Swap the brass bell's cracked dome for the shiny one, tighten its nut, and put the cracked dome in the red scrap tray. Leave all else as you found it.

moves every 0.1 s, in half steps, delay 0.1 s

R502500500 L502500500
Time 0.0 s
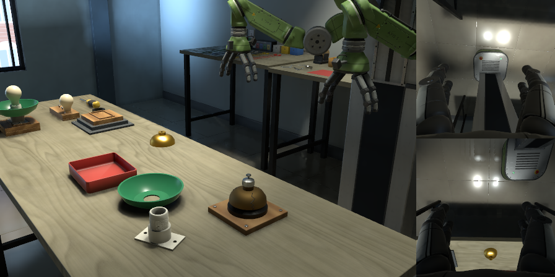C519 R527575644500600500566500424126t518426647i518574647m482574647r482426647e597540625 L598575537500600500434500575126t518574647i518426647m482426647r482574647e669539552

B503501501
B510503502
R500498498 B521506504
B531509506
B540512508
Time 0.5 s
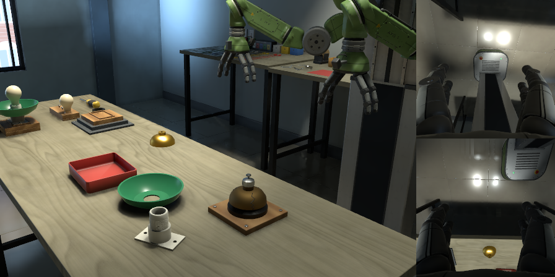C519 R523575637500600499566500425126t518426647i518574647m482574647r482426647e592540618 L596574531500600499433500575126t518574647i518426647m482426647r482574647e665539545

B547514509
B554515510
B557516511
B559517511
B558518511
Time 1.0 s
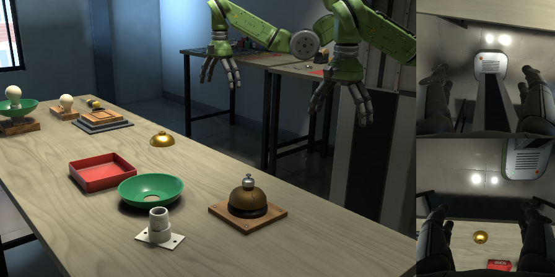C519 R507575609500600500569500427126t518426647i518574647m482574647r482426647e579540597 L583575505500600500431500572126t518574647i518426647m482426647r482574647e654539527

B557517511
B553516510
B548514509
B540512508
B532509506
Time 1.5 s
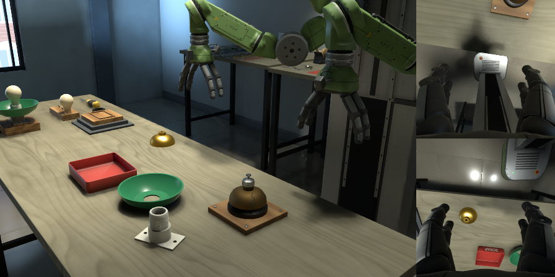C519 R491575578500600500572500430126t518426647i518574647m482574647r482426647e563540568 L571575477500600500428500570126t518574647i518426647m482426647r482574647e641539501

B522506504
B512503502
hold
hold
hold
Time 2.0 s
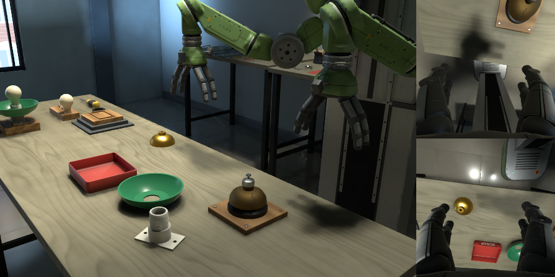C519 R487575570500600500572500431126t518426647i518574647m482574647r482426647e558540558 L568575470500600500428500569126t518574647i518426647m482426647r482574647e637539492

hold
hold
hold
hold
hold
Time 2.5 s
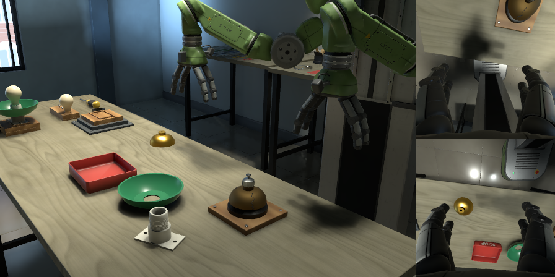C519 R487575570500600500572500431126t518426647i518574647m482574647r482426647e558540558 L568575470500600500428500569126t518574647i518426647m482426647r482574647e637539492

hold
R489500495t500503500i500498500m500498500r500502500 L488500499t500497500i500503500m500503500r500497500
R472502483t500508500i500492500m500492500r500508500 L469502492t500492500i500509500m500509500r500491500e465508490
R451506468t500512500i500488500m500488500r500512500e480502502 L443502485500502500500t500488500i500512500m500512500r500488500e444510483
R437508456t500510500i500489500m500489500r500511500e443508502 L426504481t500489500i500511500m500511500r500489500e461504487
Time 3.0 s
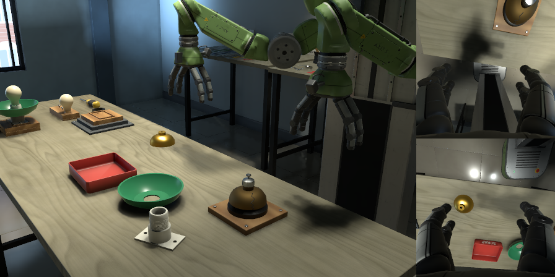C519 R483576568500600500572500431120t518432647i518568647m482568647r482432647e555540559 L563575469500600500428500569120t518568647i518432647m482432647r482568647e633540491

R426508443t500508500i500489500m500489500r500511500e428514498 L412504480500504500500t500492500i500511500m500511500r500489500
R423508433t500506500i500490500m500490500r500510500 L402506479500504500500t500494500i500511500m500511500r500489500
R430508424t500505500i500496500m500496500r500504500e437496485 L398506480500504502500t500495500i500511500m500511500r500489500
R441508417t500505500i500496500m500496500r500504500e446488480 L403512485500504504500t500495500i500511500m500511500r500489500e447504486
R454510410t500506501i500484500m500484500r500516500 L417524486500504504500t500493500i500511500m500511500r500489500
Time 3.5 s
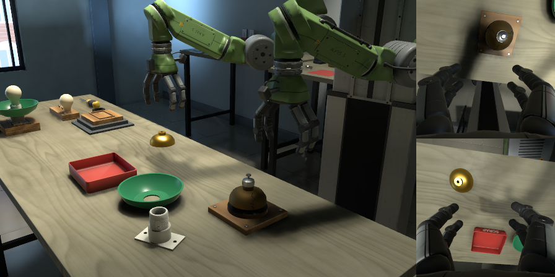C519 R464578550501600501572500431094t518444647i518554647m482554647r482446647e538541557 L538578464501600500430501571090t518555647i518449647m482449647r482551647e611538484

R467508406t500497500i500499500m500499500r500501500e461498471 L435536488500504502500t500492500i500511500m500511500r500489500
R481510399t500501499i500502499m500502499r500498499 L455534491t500491500i500512500m500512500r500488500
R496510397 L472526495t500491500i500512500m500512500r500488500
R516510399 L488512497t500491500i500512500m500512500r500488500
R531510403i500501500m500501500r500499500 Lt500491500i500512500m500512500r500488500
